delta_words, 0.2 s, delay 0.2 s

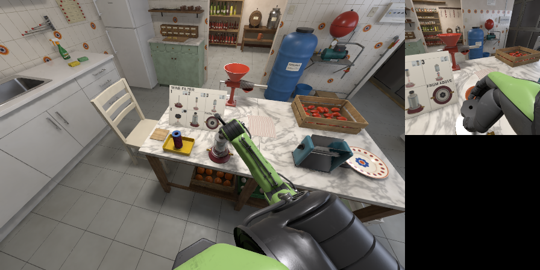R 114 531 529, -37 83 41, 75 0 66, 35, tips 15 22 124, 24 72 125, 6 72 125, -10 43 55. Base. Camera 1566, 0 74 68, 100 0 0

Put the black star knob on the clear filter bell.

R left 1 down 11 ccw 1 close 14t502517496i499491498m500493498r500500500 B500500500
